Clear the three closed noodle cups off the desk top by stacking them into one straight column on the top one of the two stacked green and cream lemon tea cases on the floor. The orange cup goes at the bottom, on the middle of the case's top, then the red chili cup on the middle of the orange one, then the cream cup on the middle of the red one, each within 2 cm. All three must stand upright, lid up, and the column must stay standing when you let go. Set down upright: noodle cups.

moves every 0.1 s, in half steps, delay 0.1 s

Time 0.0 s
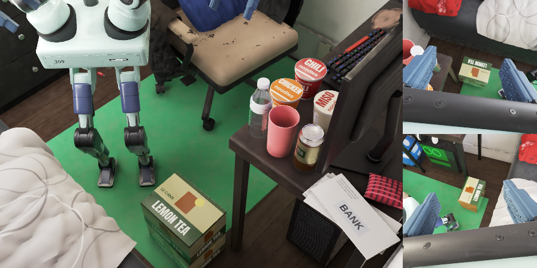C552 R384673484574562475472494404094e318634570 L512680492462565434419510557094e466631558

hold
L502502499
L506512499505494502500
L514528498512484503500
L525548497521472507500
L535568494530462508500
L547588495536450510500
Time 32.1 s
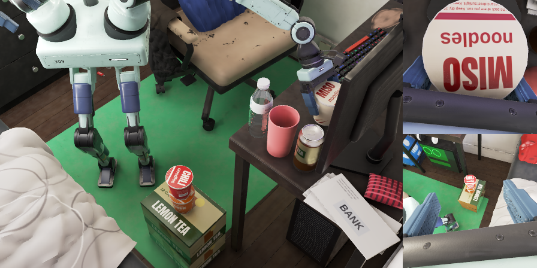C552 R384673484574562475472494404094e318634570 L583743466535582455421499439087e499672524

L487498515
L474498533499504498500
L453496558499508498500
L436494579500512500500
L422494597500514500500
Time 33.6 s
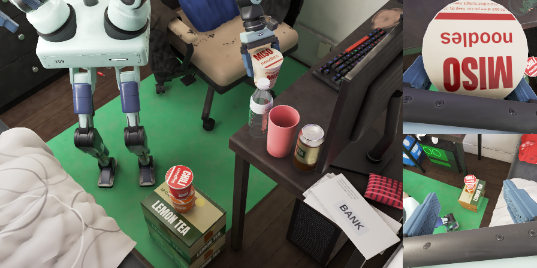C552 R384673484574562475472494404094e318634570 L540745505522582447407500463087e481639550

L382556439500536500500
L388558429500534500500
L392558423500534500500
L392558423500534500500
L391558421500534500500
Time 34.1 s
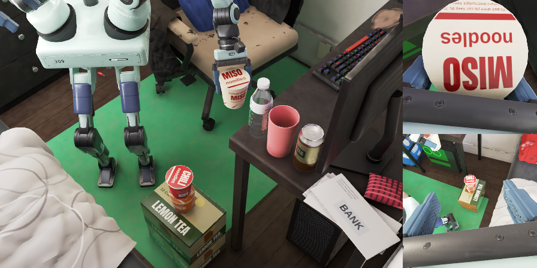C552 R384673484574563475472494404094e317634570 L516756494508582443401500487087e483642546

L392558423501532502500e530542452
L394558422500532500500e527548445
L395560424500532500500
L397566425500534500500
L403574431500536500500
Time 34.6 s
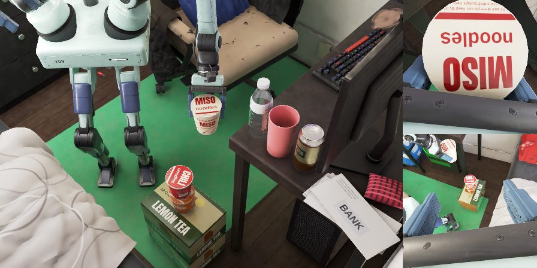C552 R384673484574563475472494404094e317634570 L494769477494582443401500511087e489650536

L410584437500536500500
L424594448498528501500
L439600456498520501500
L456604468
L469604477
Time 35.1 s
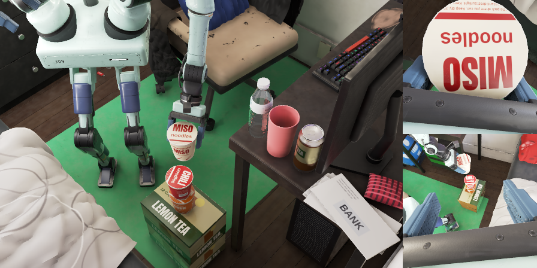C552 R384673484574563475472494404094e318634570 L476786465481582446405500532087e490666518

L480606485
L488602493
L494584496
L498560501e503558483
L500534500e506534495
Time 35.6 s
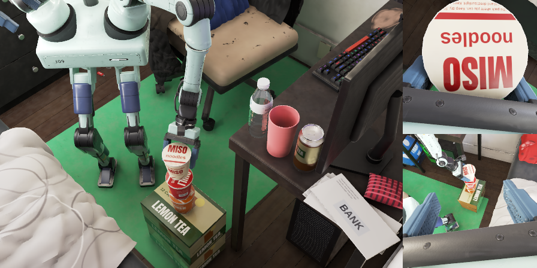C552 R384673483574563475472494404094e318634570 L471807461480582446406500534087e489686506

hold
hold
hold
hold
L500502500
L500506500
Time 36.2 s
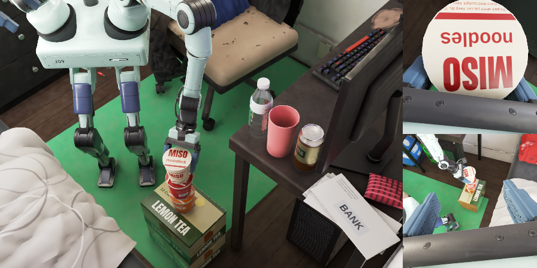C552 R384673484574562475472494404094e318634570 L471812461480582446406500534087e490690506

L500508500
L500510500
L501512502
L501512502
L500500500
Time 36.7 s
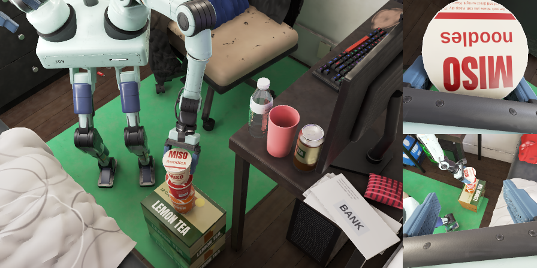C552 R384673484574562475472494404094e318634570 L471813461480582446406500534087e490692505

L500496500
L500494500500500500497
L500498500
hold
hold
L500500500502500499508
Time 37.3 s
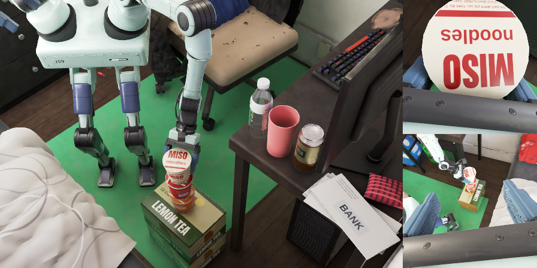C552 R384673484574562475472494404094e318634570 L471813461480582446406500534086e490692505

hold
hold
hold
L504486509
L508468521
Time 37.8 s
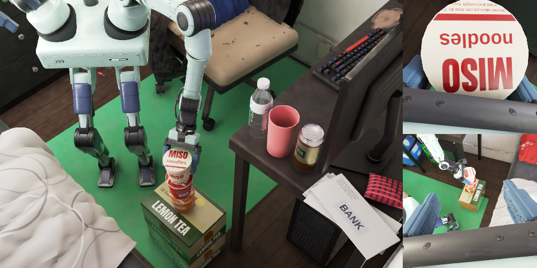C552 R384673484574562475472494404094e318634570 L471813461481582446406500534094e490691505

L514444538
L517426549
L522414560
L526408568
L528410577
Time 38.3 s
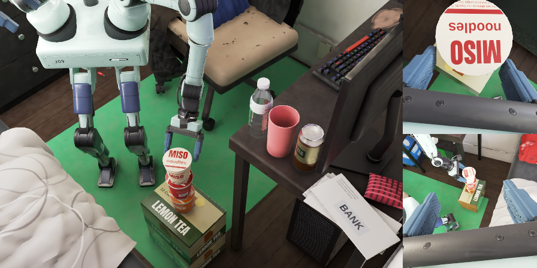C552 R384673484574562475472494404094e318634570 L474802469481582446406500534094e491680511

L529416584
L531428587
L529440584
L523456567
L516470548e506470544
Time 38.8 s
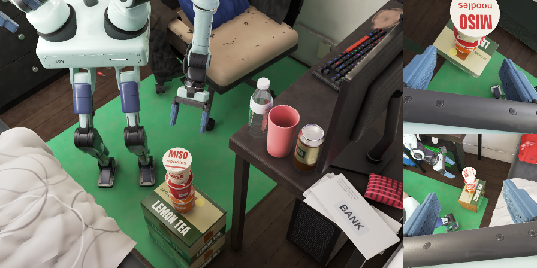C552 R384673484574562475472494404094e318634570 L480785485481582446406500534094e493663525

L508484525
hold
L502498504
hold
hold
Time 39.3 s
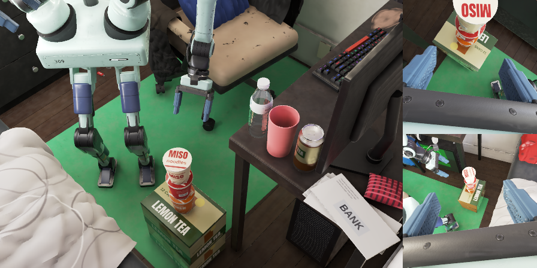C552 R384673484574562475472494404094e318634570 L482781492481582446406500534094e494659531

hold
hold
hold
hold
hold
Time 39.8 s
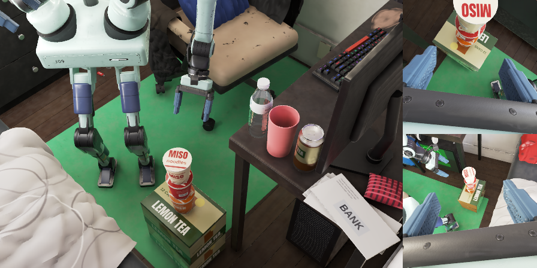C552 R384673484574562475472494404094e318634570 L482781492481582446406500534094e494659531

hold
hold
hold
hold
hold
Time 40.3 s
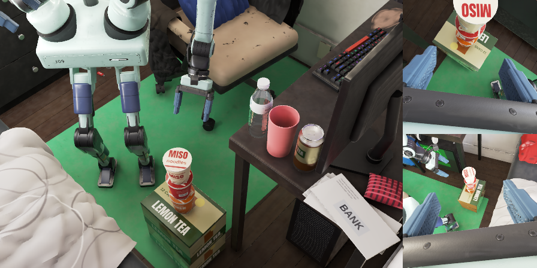C552 R384673484574562475472494404094e318634570 L482781492481582446406500534094e494659531

done
